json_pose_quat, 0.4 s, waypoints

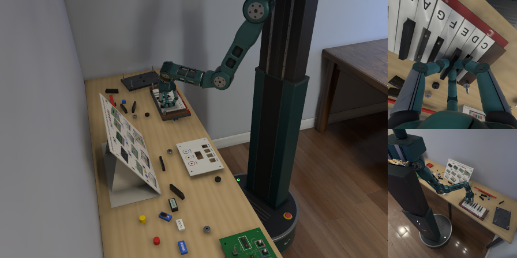R 253 -415 50, -2 -3 -100, 36 93 -3, 11, tips 0 -16 152, 11 7 151, -11 6 151. Base. Camera 1090 861 954, -50 -64 -58, -77 64 -3
{"arm": {"position": [0.253, -0.415, 0.050], "rotation": [0.010, -0.184, -0.983, 0.015], "gripper": 0.011, "thumb": [0.000, -0.016, 0.152], "index": [0.011, 0.007, 0.151], "middle": [-0.011, 0.006, 0.151]}, "base": [0.000, 0.000, 0.000]}

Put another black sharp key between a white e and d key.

{"arm": {"position": [0.255, -0.416, 0.049], "gripper": 0.014, "thumb": [0.000, -0.017, 0.152], "index": [0.013, 0.007, 0.151], "middle": [-0.012, 0.007, 0.151]}}
